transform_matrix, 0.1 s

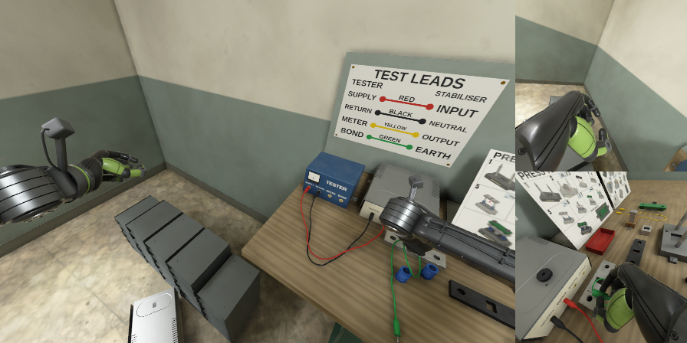R 533 -386 94, 62 -6 -79, -34 -92 -20, 1, tips 18 35 106, 19 56 108, 7 45 62, -10 43 56, -22 41 51. L 498 329 314, 66 -55 -50, -64 -77 0, 12, tips 17 -28 106, 17 -67 108, 6 -43 74, -10 -40 66, -21 -39 60. Base. Camera 110 9 601, 80 7 -59, 9 -100 0
right matrix: 0.710 -0.341 0.616 0.533 -0.388 -0.920 -0.062 -0.386 0.587 -0.195 -0.785 0.094; gripper: 0.001; thumb: 0.018 0.035 0.106; index: 0.019 0.056 0.108; middle: 0.007 0.045 0.062; ring: -0.010 0.043 0.056; little: -0.022 0.041 0.051
left matrix: 0.382 -0.642 0.665 0.498 -0.325 -0.767 -0.553 0.329 0.865 -0.005 -0.502 0.314; gripper: 0.012; thumb: 0.017 -0.028 0.106; index: 0.017 -0.067 0.108; middle: 0.006 -0.043 0.074; ring: -0.010 -0.040 0.066; little: -0.021 -0.039 0.060
base: 0.000 0.000 0.000

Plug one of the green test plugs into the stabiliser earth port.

right matrix: 0.710 -0.452 0.540 0.535 -0.492 -0.867 -0.079 -0.391 0.504 -0.209 -0.838 0.061; gripper: 0.000; thumb: 0.019 0.045 0.101; index: 0.021 0.046 0.102; middle: 0.007 0.044 0.063; ring: -0.010 0.044 0.056; little: -0.021 0.041 0.051
left matrix: 0.381 -0.642 0.665 0.498 -0.326 -0.766 -0.553 0.329 0.865 -0.006 -0.502 0.314; gripper: 0.013
